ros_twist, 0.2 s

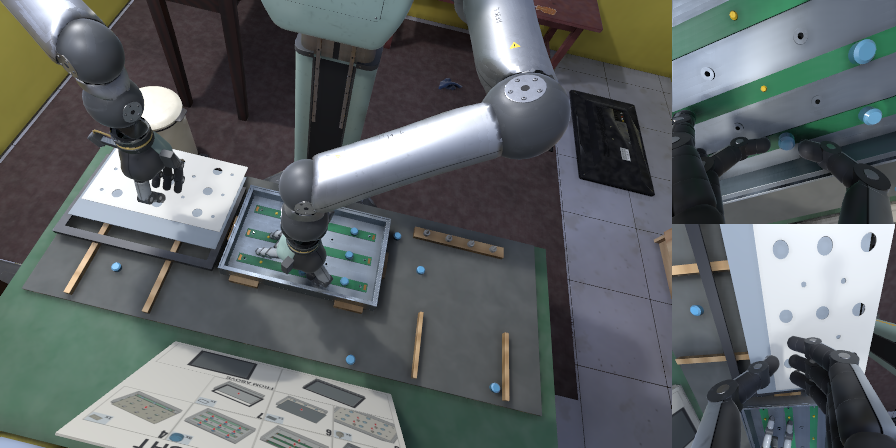R 450 -242 947, 1 0 -100, -100 0 -1, 10, tips 0 -15 145, 23 13 146, 0 13 146, -23 13 146. L 514 61 864, 0 0 -100, 40 91 0, 28, tips 0 24 129, 23 -96 134, 0 -22 131, -23 -95 136. Base. Camera 792 114 1608, -48 -1 -88, -21 97 11

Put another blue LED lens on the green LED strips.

right_twist: {linear: {x: 0.000, y: 0.000, z: 0.000}, angular: {x: 0.00, y: 0.00, z: 0.00}}
right_gripper: {position: 0.010}
right_thumb: {thumb_x: 0.000, thumb_y: 0.000, thumb_z: 0.000}
right_index: {index_x: 0.000, index_y: 0.000, index_z: 0.000}
right_middle: {middle_x: 0.000, middle_y: 0.000, middle_z: 0.000}
right_ring: {ring_x: 0.000, ring_y: 0.000, ring_z: 0.000}
left_twist: {linear: {x: 0.000, y: 0.000, z: 0.000}, angular: {x: 0.00, y: 0.00, z: 0.00}}
left_gripper: {position: 0.029}
left_thumb: {thumb_x: 0.000, thumb_y: 0.000, thumb_z: 0.000}
left_index: {index_x: 0.000, index_y: -0.011, index_z: -0.004}
left_middle: {middle_x: 0.000, middle_y: 0.000, middle_z: 0.000}
left_ring: {ring_x: 0.000, ring_y: 0.003, ring_z: 0.002}
cmd_vel: {linear: {x: 0.000, y: 0.000}, angular: {z: 0.00}}
